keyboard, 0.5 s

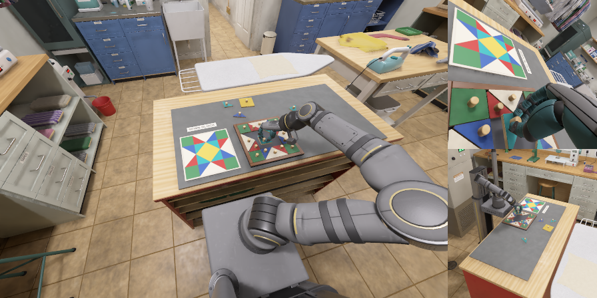R 174 504 415, -2 100 3, -81 -3 59, 8, tips 13 29 104, 18 50 105, 3 49 106. Base. Head -14 54. Camera 574, 0 81 58, 100 0 0

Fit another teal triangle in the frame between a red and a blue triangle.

> d1 f24 s1 i1 q2 j1 x3
